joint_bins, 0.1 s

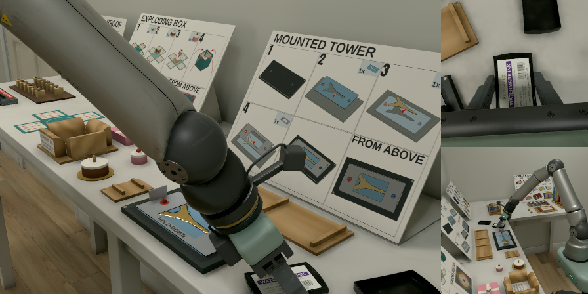R joints 72 28 24 111 21 16 -50, 439 -424 21, 51 -21 -84, -39 -92 0, 59. Torso joints 367. Base. Camera 59 -741 379, 61 71 -35, 76 -64 1

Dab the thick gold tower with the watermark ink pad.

127 125 127 127 128 132 130 114 128 128 128 128
